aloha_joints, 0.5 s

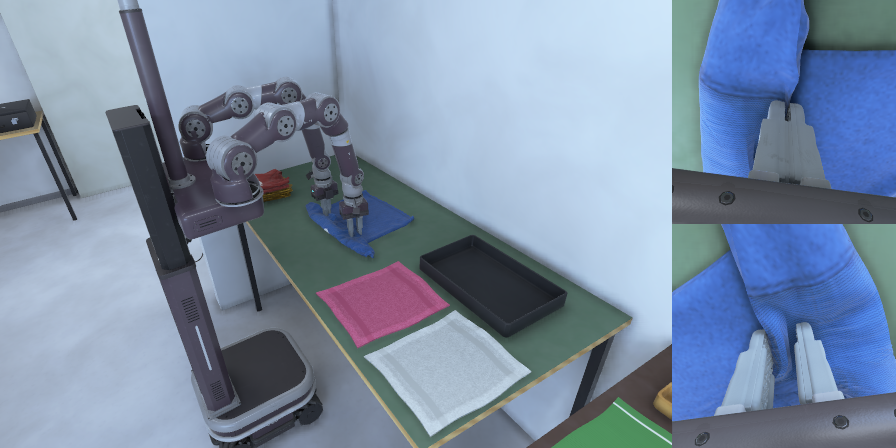R joints -11 69 11 85 0 15 -64, 469 -108 797, 0 0 -100, -97 24 0, 22. L joints -16 71 3 94 -1 11 -75, 453 77 802, 1 0 -100, 100 -3 1, 2. Torso joints 798. Base. Camera -191 -1239 1629, 39 76 -52, 86 -50 -7
[-0.279, 1.239, 0.054, 1.634, -0.013, 0.200, -1.304, 0.02, -0.196, 1.198, 0.195, 1.480, -0.007, 0.269, -1.121, 0.23, 0.798, 0.000, 0.000, 0.000]

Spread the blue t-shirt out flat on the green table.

[-0.278, 1.235, 0.057, 1.640, -0.005, 0.193, -1.314, 0.00, -0.197, 1.201, 0.195, 1.477, -0.002, 0.274, -1.125, 0.02, 0.798, 0.000, 0.000, 0.000]
